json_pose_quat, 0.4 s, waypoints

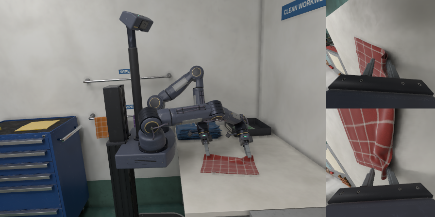R 604 -39 835, 10 -56 -82, 16 82 -55, 35. L 374 6 836, 10 -56 -82, 16 82 -55, 35. Base. Camera 199 -1237 1420, -6 97 -22, 100 5 -7
{"right": {"position": [0.604, -0.039, 0.835], "rotation": [0.071, 0.062, 0.952, -0.292], "gripper": 0.035}, "left": {"position": [0.374, 0.006, 0.836], "rotation": [0.071, 0.062, 0.952, -0.292], "gripper": 0.035}, "base": [0.000, 0.000, 0.000]}

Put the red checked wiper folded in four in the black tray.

{"right": {"position": [0.601, -0.025, 0.884], "rotation": [0.067, 0.033, 0.958, -0.277]}, "left": {"position": [0.372, 0.027, 0.887], "rotation": [0.074, 0.095, 0.953, -0.278]}}
